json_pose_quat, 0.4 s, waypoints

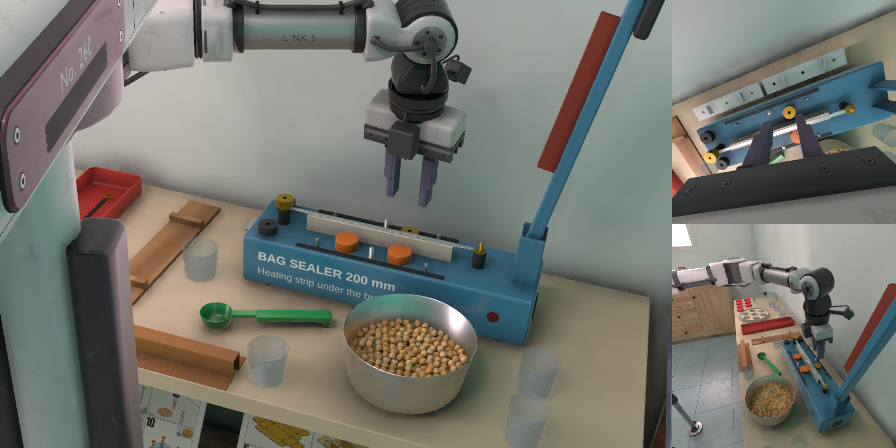R 722 -395 142, 14 -4 -99, -39 -92 -2, 33. Base. Camera -300 -310 710, 85 0 -52, 4 -100 7
{"arm": {"position": [0.722, -0.395, 0.142], "rotation": [0.004, 0.977, -0.200, 0.072], "gripper": 0.033}, "base": [0.000, 0.000, 0.000]}

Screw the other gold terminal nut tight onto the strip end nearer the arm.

{"arm": {"position": [0.721, -0.402, 0.120], "rotation": [0.011, 0.988, -0.135, 0.076]}}
